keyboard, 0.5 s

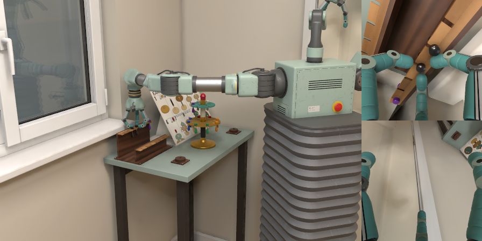R 648 114 1975, -10 91 41, -84 -30 46, 142, tips 0 -82 147, 71 41 147, -71 41 147. L -221 605 1977, 0 100 1, -87 0 -49, 28, tips 0 22 132, 20 -11 132, -19 -11 132. Base. Camera 729, 0 28 96, 100 2 0

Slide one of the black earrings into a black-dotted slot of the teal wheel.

L> d1 f1 x9 thumb 0 -5 -1 index -5 2 1 middle 5 3 0
